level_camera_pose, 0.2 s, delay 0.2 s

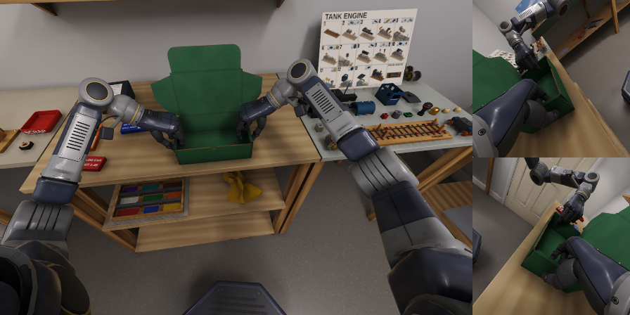R 35 444 459, -16 99 -3, -98 -16 -14, 18, tips 15 27 125, 16 68 125, 6 51 73, -10 42 58, -22 40 53. L -184 444 414, 17 98 3, -97 18 -14, 0, tips 17 -38 124, 16 -58 125, 6 -46 62, -10 -43 56, -22 -42 51. Base. Camera 1313, 0 77 64, 100 0 0
R509611365484599497402484486018t500500500i500500500m500500500r500500500l500500500 L454611354517598503403518486000t500500500i500500500m500500500r500500500l500500500 B500500500

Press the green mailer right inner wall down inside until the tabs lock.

R514598362484599498402483493045t499479500i499518500m501493501r500499506l500499506 L453612353517599502402517486000t501493498i502510496m500501500r499501501
